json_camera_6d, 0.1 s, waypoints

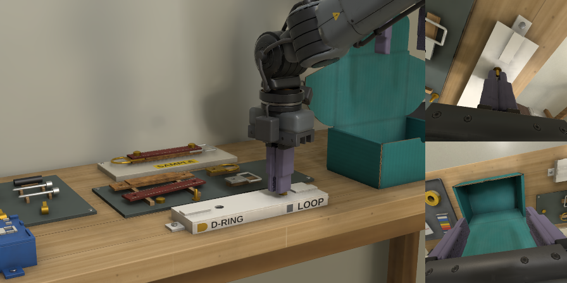R 340 -171 1148, 0 97 25, -86 13 -49, 94. L 107 68 1036, 0 97 25, 74 16 -66, 5. Base. Camera 358, 0 -97 -25
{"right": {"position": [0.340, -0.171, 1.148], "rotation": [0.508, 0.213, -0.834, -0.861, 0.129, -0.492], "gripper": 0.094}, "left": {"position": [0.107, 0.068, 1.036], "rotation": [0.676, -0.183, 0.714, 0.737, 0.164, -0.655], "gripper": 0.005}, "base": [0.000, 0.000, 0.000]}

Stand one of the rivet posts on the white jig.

{"right": {"position": [0.340, -0.172, 1.148], "rotation": [0.508, 0.213, -0.835, -0.861, 0.129, -0.491], "gripper": 0.094}, "left": {"position": [0.107, 0.070, 1.037], "rotation": [0.676, -0.183, 0.714, 0.737, 0.166, -0.655], "gripper": 0.000}, "base": [0.000, 0.000, 0.000]}
